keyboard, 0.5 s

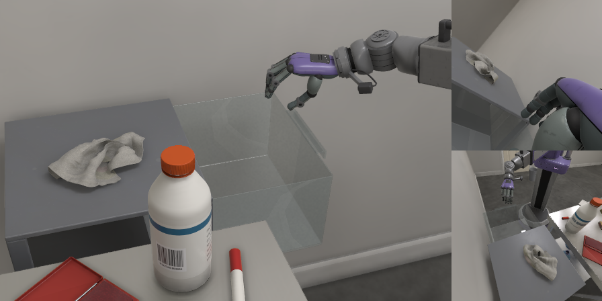R 127 642 1053, -50 86 6, -86 -51 6, 42, tips 15 19 122, 21 76 122, 4 76 123, -13 77 119, -28 79 107. Camera 942, 1 60 80, 100 -1 0

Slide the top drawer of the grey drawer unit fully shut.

> d106 f26 w31 q4
